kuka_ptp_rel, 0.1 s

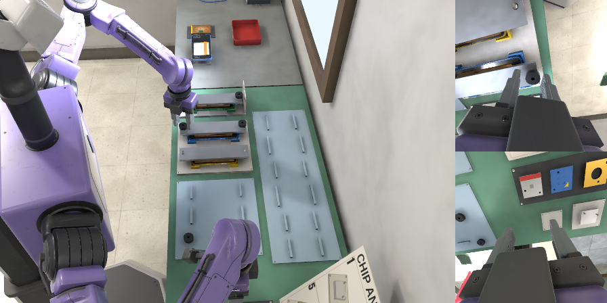R joints 155 96 36 133 -40 -128 103, 353 -346 981, 0 0 -100, -28 -96 0, 63. L joints 132 64 37 126 -60 -81 -54, 405 266 893, 0 0 -100, -77 64 0, 37. Torso joints 725. Base. Camera 213 -705 1879, 22 62 -76, 94 -34 0

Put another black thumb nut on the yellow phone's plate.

L: PTP_REL {A1 -0.34, A2 -5.34, A3 0.82, A4 -0.33, A5 1.13, A6 3.28, A7 9.03}
